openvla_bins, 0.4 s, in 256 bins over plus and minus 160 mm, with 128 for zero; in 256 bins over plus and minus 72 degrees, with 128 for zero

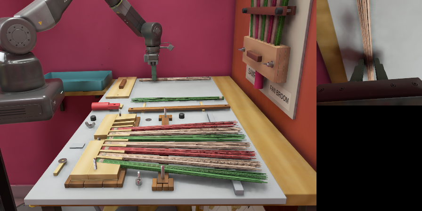R -19 -141 1310, 4 94 34, -4 34 -94, 24. Base. Camera 349, -4 -94 -34

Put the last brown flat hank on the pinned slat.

128 122 126 128 128 128 0 128 128 128
